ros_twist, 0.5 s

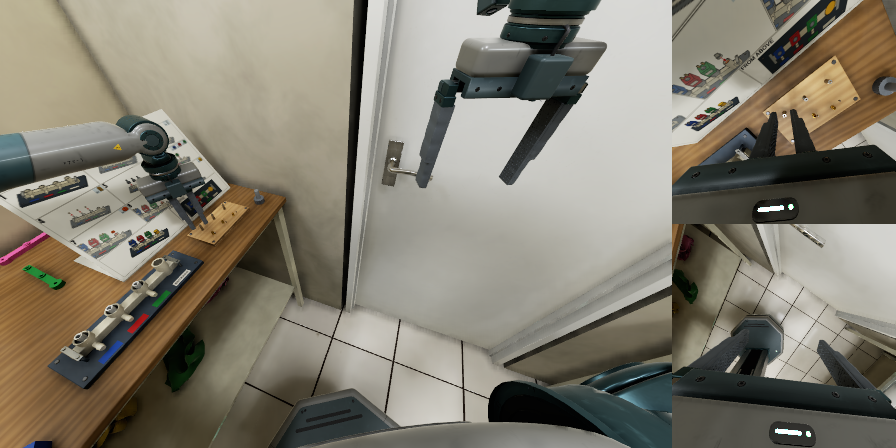R 391 -268 315, 0 0 -100, -12 -99 0, 128. L 661 304 46, 0 0 -100, 50 -87 0, 24. Base. Camera 134 -14 515, 68 -12 -72, -18 -98 0

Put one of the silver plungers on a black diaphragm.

right_twist: {linear: {x: 0.000, y: 0.000, z: 0.000}, angular: {x: 0.00, y: 0.00, z: 0.00}}
right_gripper: {position: 0.128}
left_twist: {linear: {x: 0.000, y: 0.001, z: -0.016}, angular: {x: 0.00, y: 0.00, z: 0.00}}
left_gripper: {position: 0.024}
cmd_vel: {linear: {x: 0.000, y: 0.000}, angular: {z: 0.000}}
